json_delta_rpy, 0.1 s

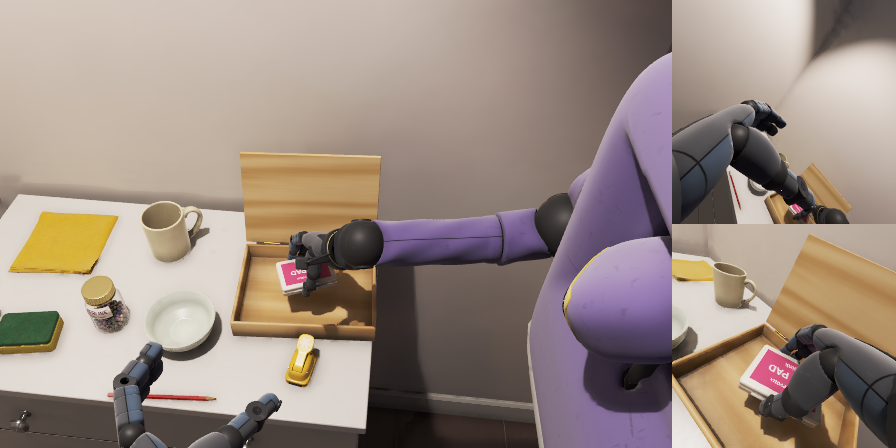R 501 -354 78, 30 10 -95, 37 -93 2, 60, tips 17 4 106, 26 79 107, 7 79 107. L 503 57 431, -17 -97 -19, -97 20 -11, 83, tips 17 11 104, 26 -92 107, 7 -92 107. Camera 379 268 844, 7 -70 -71, -99 -11 1

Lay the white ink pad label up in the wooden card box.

{"right": {"position": {"x": -0.2, "y": -1.5, "z": -0.2}, "rotation": {"roll": 0.0, "pitch": 0.0, "yaw": -0.5}, "grip": 0.55}}
